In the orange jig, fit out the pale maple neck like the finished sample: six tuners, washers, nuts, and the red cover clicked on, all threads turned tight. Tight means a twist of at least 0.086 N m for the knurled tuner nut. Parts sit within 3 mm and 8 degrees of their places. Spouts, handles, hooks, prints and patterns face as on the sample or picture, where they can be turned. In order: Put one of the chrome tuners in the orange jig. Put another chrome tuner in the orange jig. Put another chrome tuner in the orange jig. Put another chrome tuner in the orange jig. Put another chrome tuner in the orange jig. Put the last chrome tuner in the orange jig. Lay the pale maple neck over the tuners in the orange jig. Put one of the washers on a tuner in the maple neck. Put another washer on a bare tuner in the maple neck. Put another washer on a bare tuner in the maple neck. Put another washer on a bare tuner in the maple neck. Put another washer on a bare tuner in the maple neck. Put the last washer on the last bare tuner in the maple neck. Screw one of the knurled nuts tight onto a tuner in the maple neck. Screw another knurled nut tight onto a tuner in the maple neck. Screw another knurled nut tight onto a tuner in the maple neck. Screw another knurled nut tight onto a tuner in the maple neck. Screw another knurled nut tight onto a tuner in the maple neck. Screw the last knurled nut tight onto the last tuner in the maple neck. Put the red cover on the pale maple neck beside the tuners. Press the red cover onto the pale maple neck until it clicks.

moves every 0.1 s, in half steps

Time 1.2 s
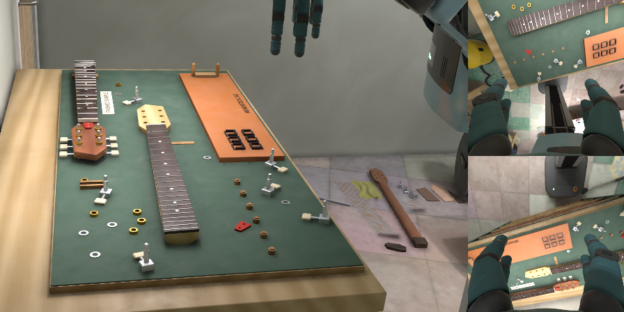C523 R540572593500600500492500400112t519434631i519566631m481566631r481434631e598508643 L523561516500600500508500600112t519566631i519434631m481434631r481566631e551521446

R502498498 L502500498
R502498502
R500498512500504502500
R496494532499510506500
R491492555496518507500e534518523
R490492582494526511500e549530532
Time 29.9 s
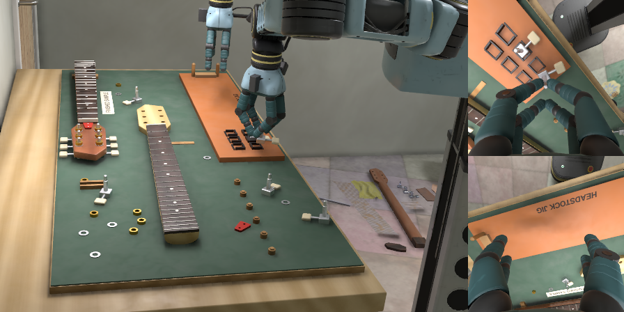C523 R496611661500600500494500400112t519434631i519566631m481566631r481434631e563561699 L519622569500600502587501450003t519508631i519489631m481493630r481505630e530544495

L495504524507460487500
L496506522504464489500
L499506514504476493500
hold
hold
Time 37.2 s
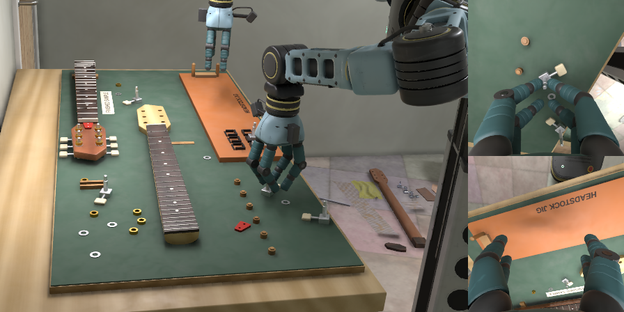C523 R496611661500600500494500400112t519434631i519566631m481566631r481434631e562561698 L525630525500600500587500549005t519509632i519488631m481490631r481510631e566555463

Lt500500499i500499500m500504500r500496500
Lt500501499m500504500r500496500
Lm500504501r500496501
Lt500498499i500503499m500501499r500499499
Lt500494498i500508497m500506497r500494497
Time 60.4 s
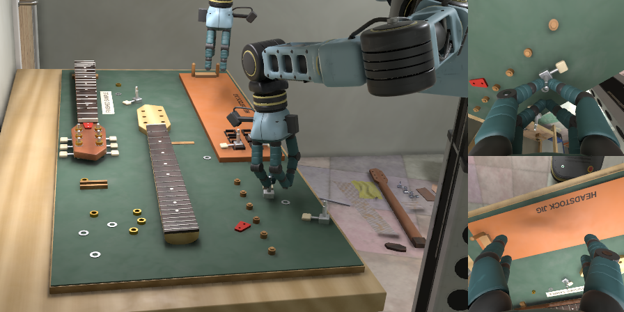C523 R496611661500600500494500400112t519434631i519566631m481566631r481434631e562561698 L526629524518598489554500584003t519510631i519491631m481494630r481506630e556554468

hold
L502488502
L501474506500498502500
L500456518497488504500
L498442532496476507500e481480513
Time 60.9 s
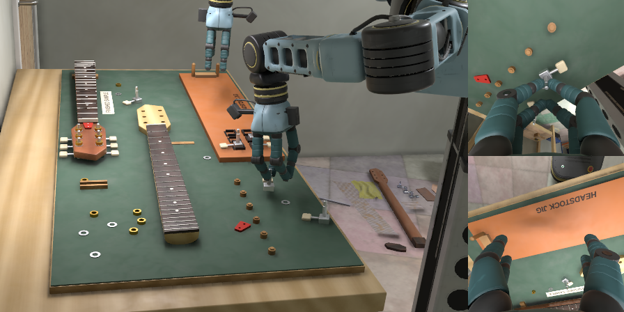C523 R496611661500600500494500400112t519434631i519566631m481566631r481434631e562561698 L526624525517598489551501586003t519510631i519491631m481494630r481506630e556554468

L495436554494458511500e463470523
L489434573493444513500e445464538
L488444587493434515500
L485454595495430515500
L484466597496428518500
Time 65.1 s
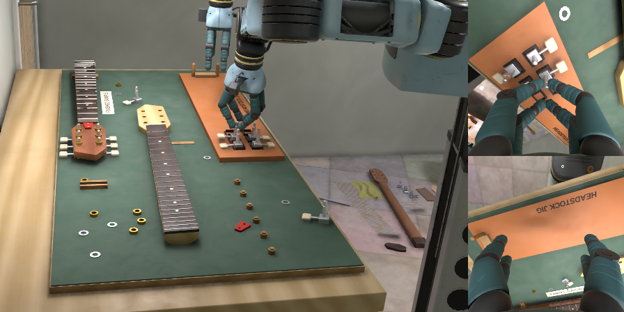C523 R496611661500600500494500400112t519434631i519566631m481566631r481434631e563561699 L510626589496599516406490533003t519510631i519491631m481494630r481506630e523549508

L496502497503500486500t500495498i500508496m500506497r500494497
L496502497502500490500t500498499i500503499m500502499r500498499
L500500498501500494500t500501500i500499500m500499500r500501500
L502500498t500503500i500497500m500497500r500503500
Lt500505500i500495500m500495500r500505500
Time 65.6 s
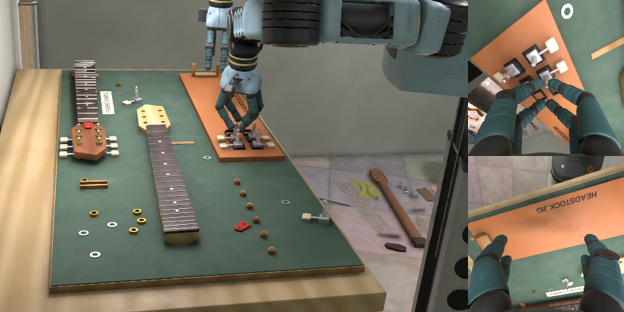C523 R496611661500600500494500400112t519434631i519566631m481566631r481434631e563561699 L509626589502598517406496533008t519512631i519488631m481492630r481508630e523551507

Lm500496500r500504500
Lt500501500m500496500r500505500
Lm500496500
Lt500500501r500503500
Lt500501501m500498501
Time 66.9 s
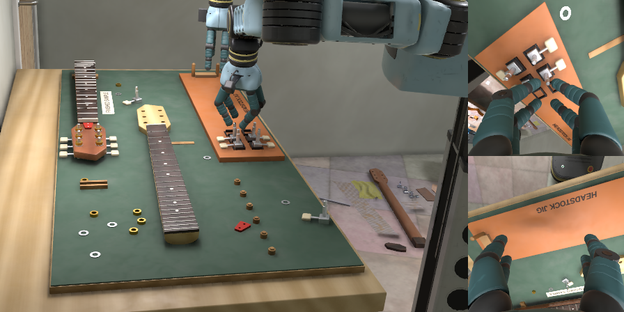C523 R496611661500600500494500400112t519434631i519566631m481566631r481434631e563561699 L509623589502598517406496533015t519515631i519485631m481485631r481515631e524550507

L502442498
hold
hold
hold
hold
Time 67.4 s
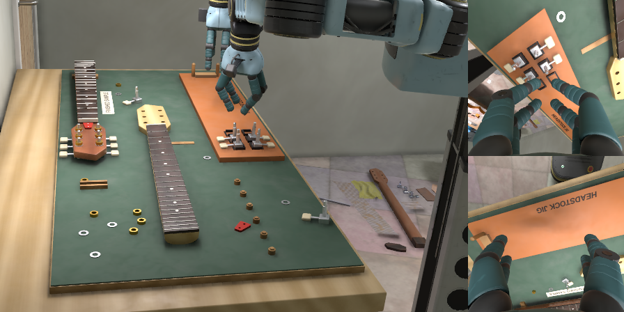C523 R496611661500600500494500400112t519434631i519566631m481566631r481434631e563561699 L509616589501598517406496533015t519515631i519485631m481485631r481515631e524547506

B501500504
B502501516
B505501533
B507502550
B509502562
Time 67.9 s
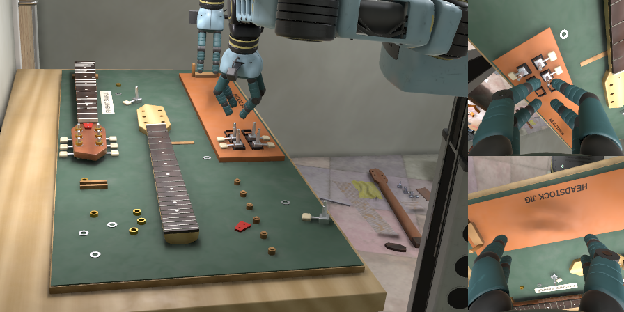C523 R488611651500600500503500400112t519434631i519566631m481566631r481434631e551561694 L508615580500599517403496525015t519515631i519485631m481485631r481515631e529547498

B510503568
B510503568
B509503563
B507502554
B505501540
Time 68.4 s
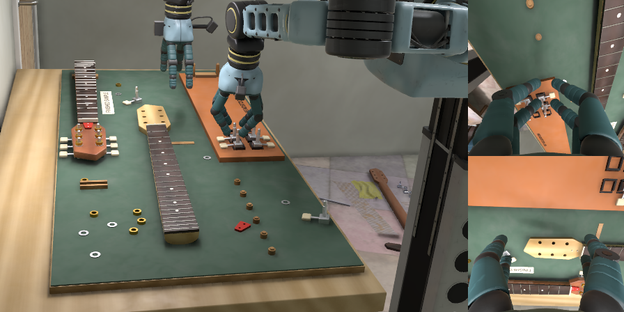C523 R471611619500600500526500403112t519434631i519566631m481566631r481434631e523561675 L506616554496598517400496502015t519515631i519485631m481485631r481515631e547547480

B503501523
hold
hold
hold
L502498500
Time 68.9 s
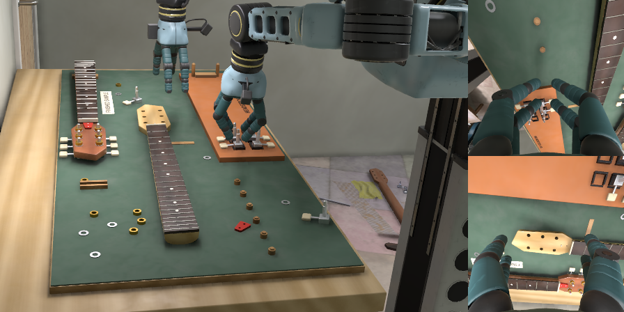C523 R470611613500600500530500404112t519434631i519566631m481566631r481434631e519560672 L507616550495598517400496498015t519515631i519485631m481485631r481515631e550547477

hold
hold
R494498509500498500500 L510500490500504500500
R483498523500496500500 L520500482500510500500t500501500i500499500m500498500r500501500
R467500540500494500500 L535500468498516500500
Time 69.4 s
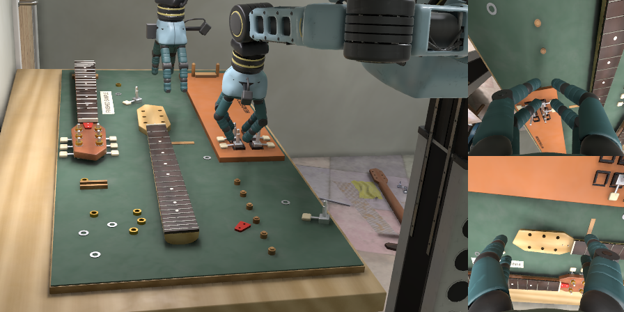C523 R468611614500600500530500405112t519434631i519566631m481566631r481434631e519560672 L508616549496598517400496500015t519516631i519485631m481485631r481515631e551547476

R454502556500492500500 L546500456498524498500
R438506573500488500500 L561500441498530498500
R427510587500486502500 L572502429499536496500
R419518596502484502500 L579504420499540496500
R419526596502484502500 L582504417501544496500
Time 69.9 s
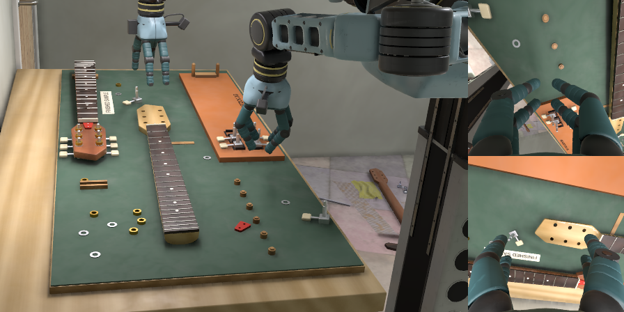C523 R455613629501600499538499408112t519434631i519566631m481566631r481434631e519560672 L520616537501599516402497522016t519516631i519484631m481483631r481516631e562548466

R428534585502486502500 L583506415501544494500
R441538572502490502500 L583506415501544494500
R461538549502492502500 L585510413501544494500
R477536532 L583512415501544494500
R491524516 L577514422501540494500
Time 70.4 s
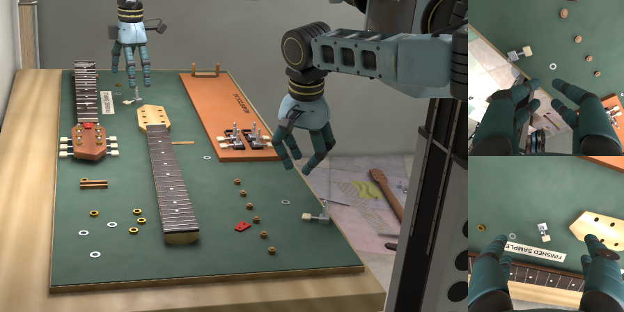C523 R443621643501600499545499411112t519434631i519566631m481566631r481434631e516562666 L537618519508598517414499551017t519516631i519484631m481483631r481516631e584552455

L567514430501536496500
L554518446503528496500
L539520459500520498500
L523516476500512498500
L513508488
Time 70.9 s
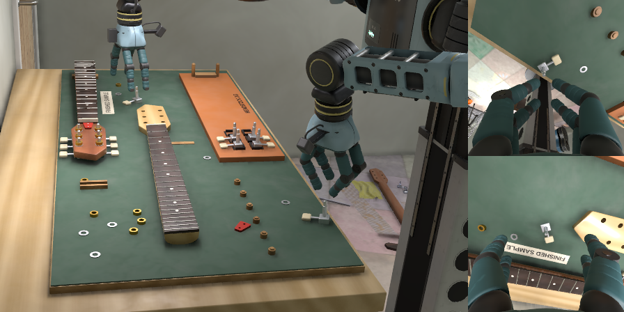C523 R442622644500600500546500411112t519434631i519566631m481566631r481434631e516563666 L548621508513598516425499566017t519516631i519484631m481483631r481516631e600555452

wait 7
R502498498
hold
hold
hold
hold
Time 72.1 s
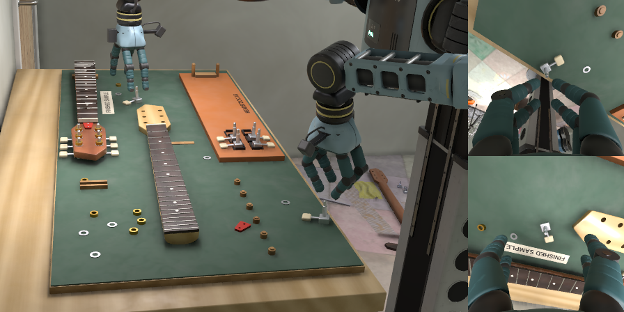C523 R442622644500600500546500411112t519434631i519566631m481566631r481434631e516563665 L548621508514598516426500567017t519516631i519484631m481483631r481516631e600555452

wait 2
L502510500500502500500
L502522500500504500500
L502534500
L502536500
L502530500
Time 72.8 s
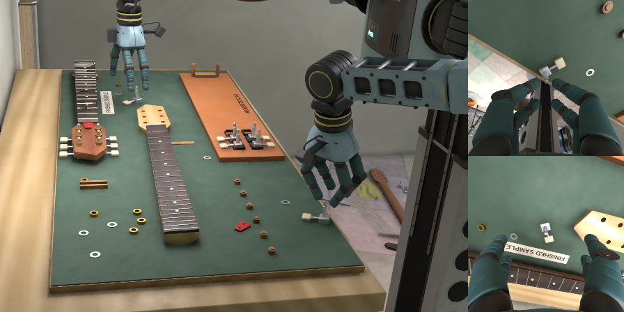C523 R442622644500600500546500411112t519434631i519566631m481566631r481434631e516563665 L548626508515598515427500568017t519516631i519484631m481483631r481516631e599556452

L502520500
hold
hold
hold
L502500500t500495500i500506500m500506500r500494500
hold
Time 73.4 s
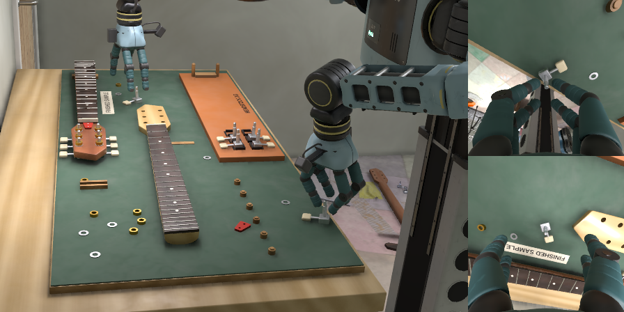C523 R442622644500600500546500411112t519434631i519566631m481566631r481434631e516563666 L548629508514598515427500568014t519515631i519485631m481484631r481515631e598556452

Lt500495500i500506500m500506500r500494500
Lt500495500i500506500m500506500r500494500
Lt500495500i500506500m500506500r500494500
Lt500500499i500501500m500506500r500495500
Lt500497498i500507497m500504498r500496498
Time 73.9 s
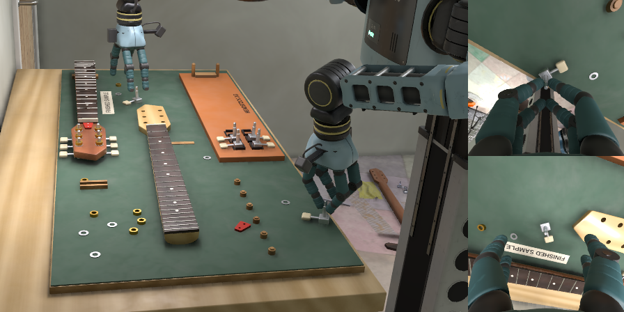C523 R442622644500600500546500411112t519434631i519566631m481566631r481434631e516563665 L548629508514598515427500568005t519510632i519489633m481493632r481507632e598556452

Lt500493497i500512494m500508495r500492495
Lt500492497i500512494m500508495r500491495
hold
Lm500508496
hold
hold
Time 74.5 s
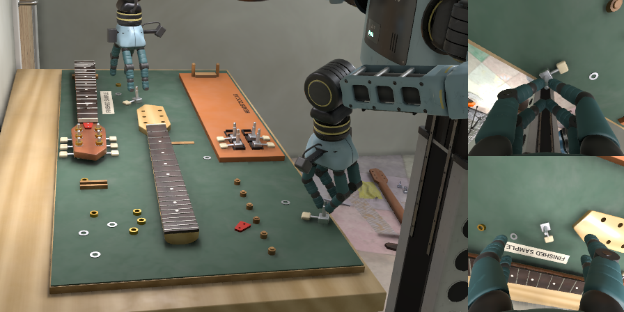C523 R442622644500600500546500411112t519434631i519566631m481566631r481434631e516563666 L548629508514598515427500568003t519510631i519491631m481494630r481506631e598556452

L502488502
L499474506
L495456515500498500500
Re497500495 L490444529502496502500e479480502
L480434549504492503500
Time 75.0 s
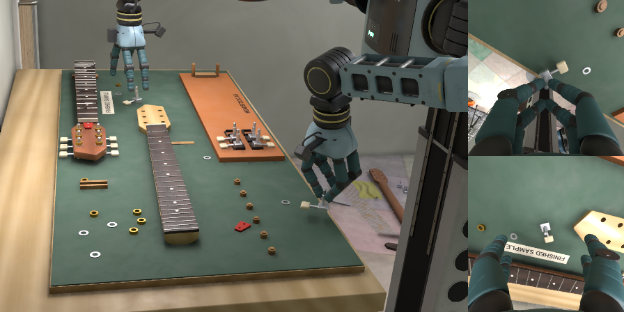C523 R442622644500600500546500411112t519434631i519566631m481566631r481434631e516563666 L547623510514598516426500568003t519510631i519491631m481494630r481506631e597555453

L471428572503490505500
L461432592505488505500
R502500500 L456438607507486507500
L452450617509484508500
L449460622509482508500e388466547
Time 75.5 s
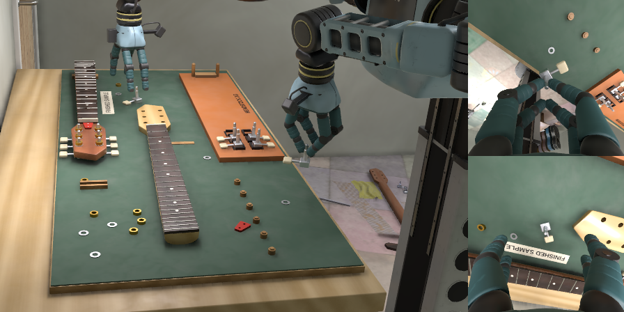C523 R442622644500600500546500411112t519434631i519566631m481566631r481434631e516563665 L539610528508598519421494561003t519510631i519491631m481494630r481506631e580548456

L448470624511482508500e390468557
L448478626511482508500e392472570
L446486628511482508500e397480577
L446492628511482508500
L446500628513482509500
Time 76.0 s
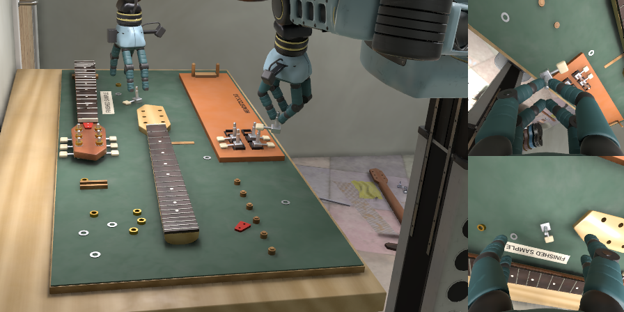C523 R442622644500600500546500411112t519434631i519566631m481566631r481434631e516563666 L527605554501597525414488550003t519510631i519491631m481494630r481506631e557542471

L446506626513482509500
L446514626513482509500
L446522624513482509500
L449532620513482509500
L451542612513484509500e452526598
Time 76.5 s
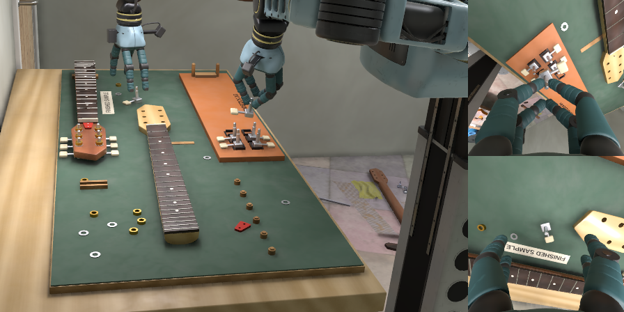C523 R442622644500600500546500411112t519434631i519566631m481566631r481434631e516563666 L515608581493595532410480538003t519510631i519491631m481494630r481506631e542544491

L458550598511486506500e462530588
L466556577509490506500e473528572
L478554551507492506500e484530548
L488548528
L496532511
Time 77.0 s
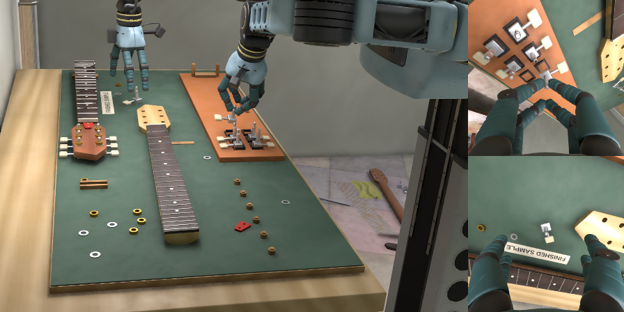C523 R442623644500600500546500411112t519434631i519566631m481566631r481434631e516563666 L508619597487593536408476530003t519510631i519491631m481494630r481506631e536550505

hold
hold
hold
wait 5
L503498496
hold
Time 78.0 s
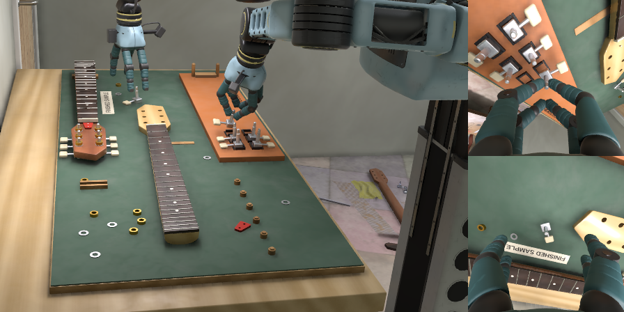C523 R442622644500600500546500411112t519434631i519566631m481566631r481434631e516564666 L508621597487592536408475530003t519510631i519491631m481494630r481506631e536551506

hold
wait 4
L502504498500496498500
L502508498501492496500
L502512498
L502512498
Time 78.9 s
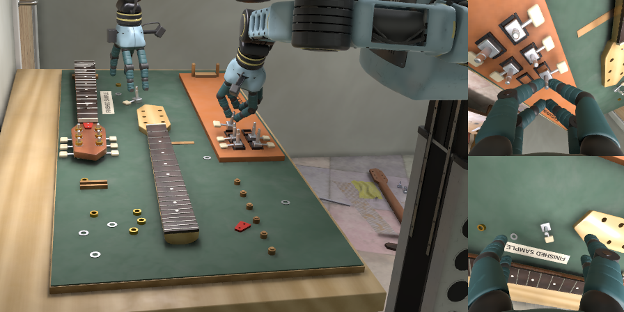C523 R442622644500600500546500411112t519434631i519566631m481566631r481434631e516564666 L508622597487592536407476527003t519510631i519491631m481494630r481506631e536552506

L502510498
L502508498
L503504496
L503502495498500500500
L503502496492500498500
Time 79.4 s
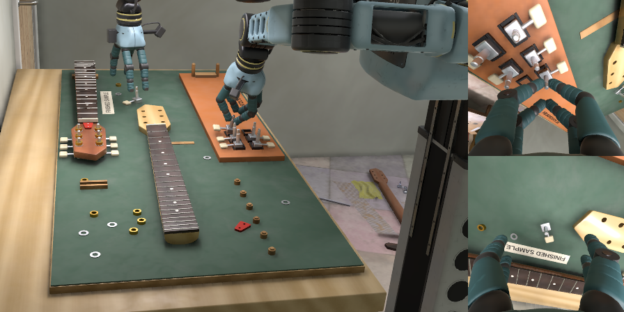C523 R442622644500600500546500411112t519434631i519566631m481566631r481434631e516564666 L508624597487592536406477526003t519510631i519491631m481494630r481506631e536552506

L502502498486498497500
L503504507478498496500
L502504511473496494500
L503504513473498492500
L504502511479498492500
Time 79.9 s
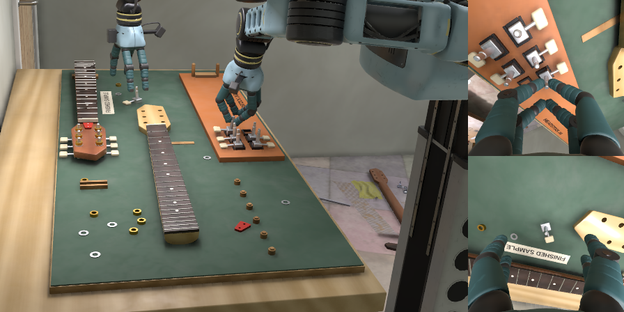C523 R442622644500600500546500411112t519434631i519566631m481566631r481434631e516564666 L508625598490597522405484528003t519510631i519491631m481494630r481506631e534551515

L503500507489498492500
L502500502498500491500
L500502498502500488500
L496502497503500486500t500494498i500508496m500506497r500494497
L498502498502500488500t500498499i500503499m500502499r500498499
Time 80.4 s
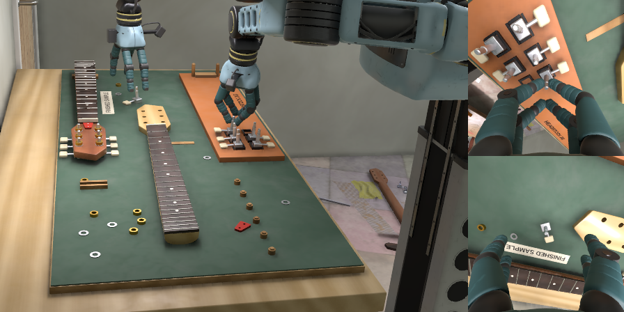C523 R442622644500600500546500411112t519434631i519566631m481566631r481434631e516564666 L507626598498598518404493528003t519510631i519491631m481494630r481506631e534553519

Lt500501500i500499500m500499500r500501500
Lt500504500i500497500m500497500r500503500
Lt500505500i500495500m500495500r500505500
Lt500505500i500495500m500494500r500507500
Lt500502500r500506500
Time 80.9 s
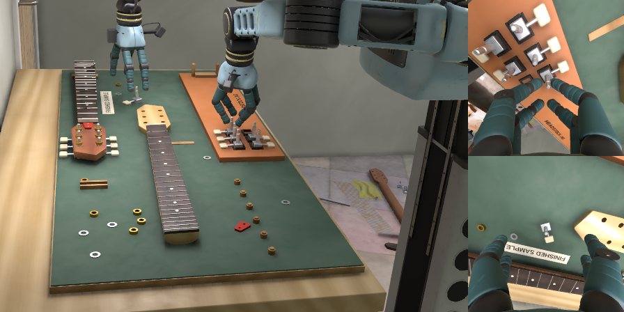C523 R442622644500600500546500411112t519434631i519566631m481566631r481434631e516564666 L507626599501598518404496528013t519515631i519486632m481489631r481511631e534554519

Li500499499m500496500
Lt500499500
hold
hold
R506498499t500512500i500488500m500488500r500512500 L503484495
R506498499500502500500 L502470490
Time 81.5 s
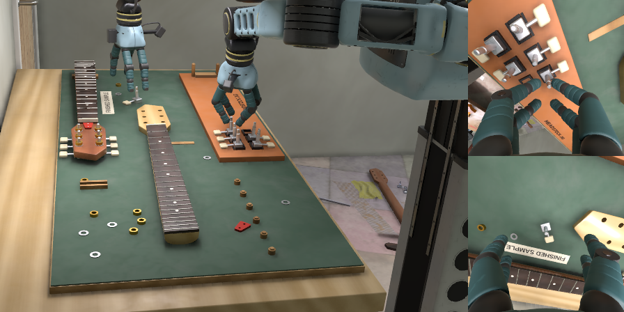C523 R442622644500600500546500411110t519437632i519563632m481563632r481437632e516564666 L507626598501598518404496528014t519515631i519485631m481485631r481514631e534554519

Rt500511500i500489500m500489500r500511500 L505450475498500500500
Rt500510499i500490499m500490499r500510499 L509438457
Rt500511500i500490500m500490500r500510500 L512432429496500501500
Rt500511500i500489500m500489500r500511500 L516432403494500501500
Rt500512500i500489500m500489500r500511500 L516438381492500500500
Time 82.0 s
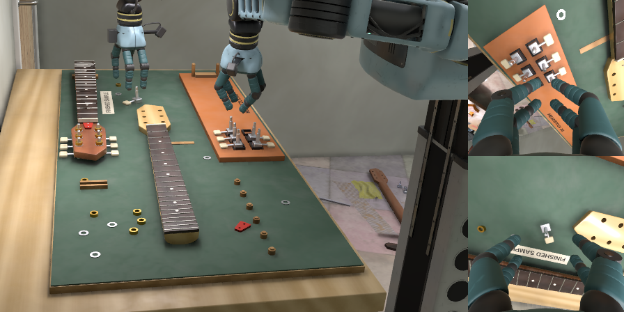C523 R442623644500600500545500411073t519456631i519546631m481546631r481454631e516564666 L508614588500599517404495528014t519515631i519485631m481485631r481515631e536546508

Rt500511500i500489500m500489500r500511500 L518448369490500500500
Rt500512500i500489500m500489500r500511500 L520460363490500498500
Rt500512500i500488500m500488500r500512500 L520470359490500498500
Rt500512500i500488500m500488500r500512500 L521478357490500498500
Rt500512500i500488500m500488500r500512500 L521484355490500500500e567490403
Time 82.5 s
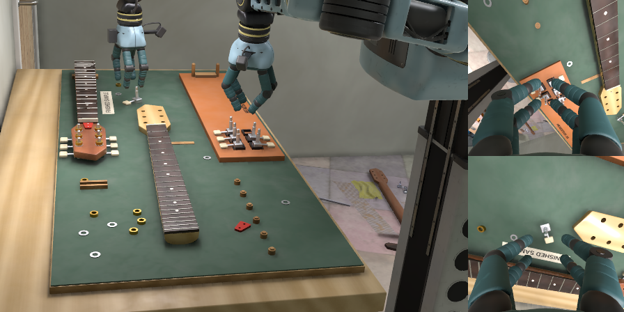C523 R443622644500600500545500411038t519475631i519529632m481529632r481471632e516564666 L512606560500599511404497528014t519515631i519485631m481485631r481515631e545541486

Rt500506500i500487500m500487500r500513500 L523492356490500500500e574492409
R504496499t500505500i500494500m500494500r500506500 L523500356488500500500
Rt500501499i500497499m500497499r500503499 L523508358488502498500
Rt500505499i500494498m500494498r500506498 L520514363490502498500
Rt500501500i500497500m500497500r500503500 L517520377490500498500
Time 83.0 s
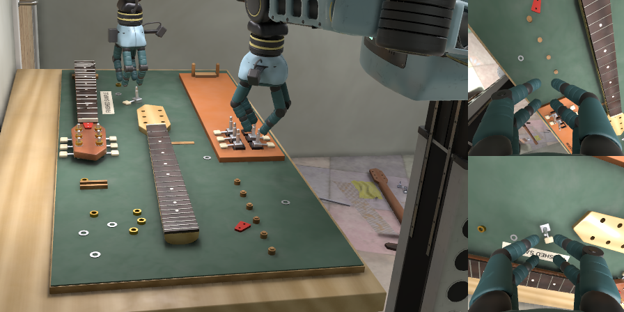C523 R443622644500600500545500411018t519483631i519518631m481518631r481482631e516564666 L516605531500600504404498529014t519515631i519485631m481485631r481515631e562542467

L515524397
L514528423492500498500
L508528449
L506520473
hold
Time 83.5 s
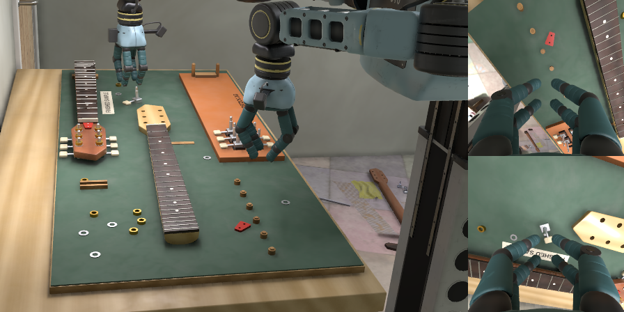C523 R443622644500600500545500411016t519484631i519516631m481516631r481484631e516564666 L518611515500600501404500528014t519515631i519485631m481485631r481515631e571545461

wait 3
L502500500
hold
L502502502
hold
hold
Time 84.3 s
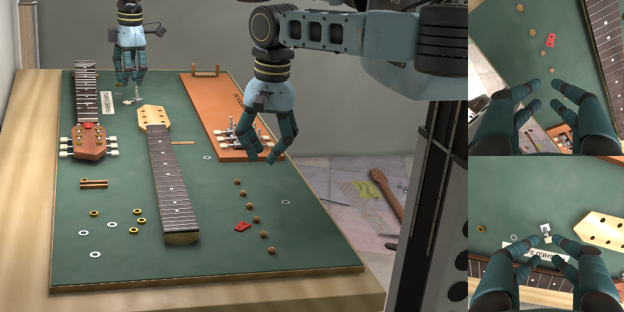C523 R443622644500600500545500411016t519484631i519516631m481516631r481484631e516564666 L518611515500600500404500528014t519515631i519485631m481485631r481515631e571546461

hold
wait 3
R504510501502500500500
R504522501
R504534501
R502538500
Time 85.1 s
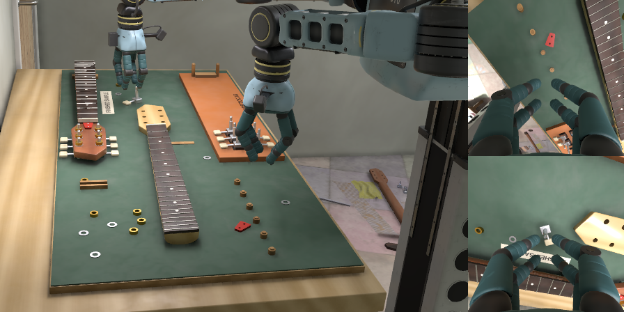C523 R443625644500600501545500411016t519484631i519516631m481516631r481484631e516565666 L518612515500600500404500528014t519515631i519485631m481485631r481515631e571546461

R502532500
R502522500
hold
hold
hold
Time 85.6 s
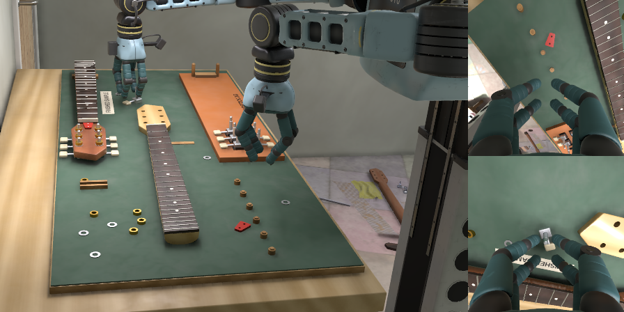C523 R443630644500600501545500411016t519484631i519516631m481516631r481484631e516567665 L518612515500600500404500528014t519515631i519485631m481485631r481515631e571546461

R504498501t500505500i500494500m500494500r500506500
hold
Rt500505500i500494500m500494500r500506500
Rt500505500i500494500m500494500r500506500
Rt500505500i500494500m500494500r500506500
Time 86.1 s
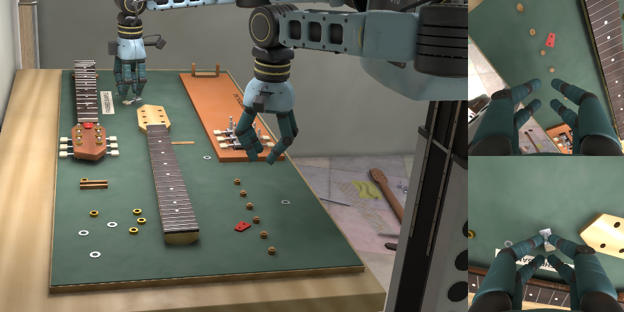C523 R443630644500600501545500411005t519489632i519510632m481509631r481491631e516567665 L518612515500600500404500528014t519515631i519485631m481485631r481515631e571546461

Rt500501499i500498499m500496499r500504499
Rt500504497i500493496m500495497r500505497
Rt500507496i500488494m500491495r500509495
hold
hold
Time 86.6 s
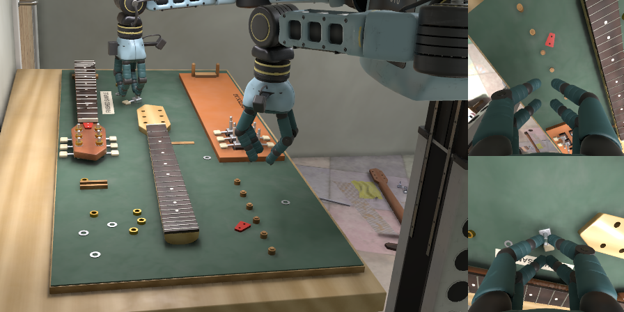C523 R443630644500600501545500411003t519490631i519509631m481506630r481494630e516567665 L518612515500600500404500528014t519515631i519485631m481485631r481515631e571546461

R507488497500496500500
R514478493500490500500
R526468481498476500500
R541464468496460497500
R558466457495446495500
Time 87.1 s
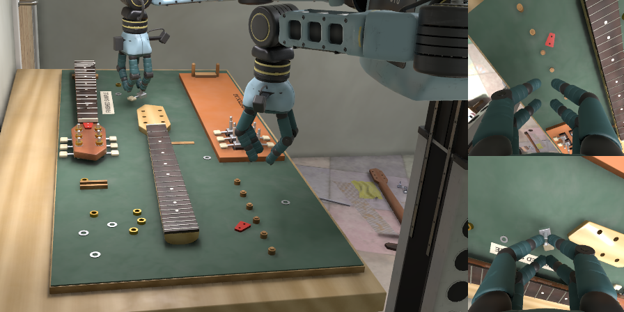C523 R447625641501600500558499419003t519490630i519509631m481506630r481494630e518565669 L518612515501600500404500528014t519515631i519485631m481485631r481515631e571546461

R567468450493434494500
R574472446493430494500
R576476446493426496500
R578480446491426496500
R580484449491426496500
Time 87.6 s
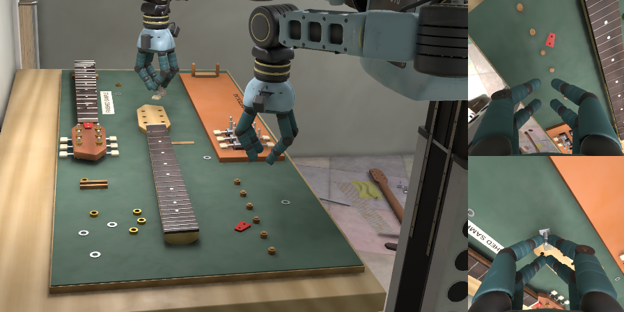C523 R462620630504600496590495457003t519490630i519509631m481506630r481494630e522564676 L518612515501600500404500528014t519515631i519485631m481485631r481515631e571546461

R580486449491426496500 L502498500500500502500
R580488449491426496500
R579490451489426496500
R579492453488428498500
R579492455488428498500
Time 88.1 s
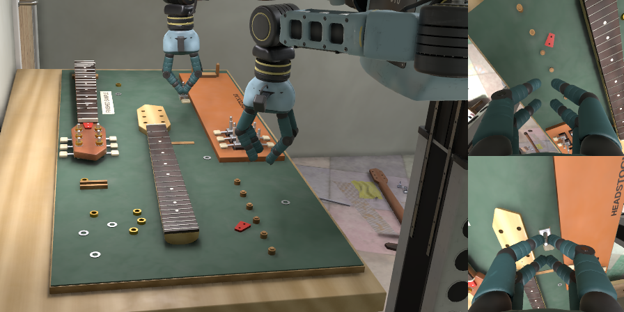C523 R478618619509599493599492509003t519490630i519509631m481506630r481494630e525564680 L518611515500600500404500528014t519515631i519485631m481485631r481515631e571546461

R578492457488428500500
R578494457486426499500
R578496457486426499500
R578498459485428501500e504500503
R575498460485428501500e502498502
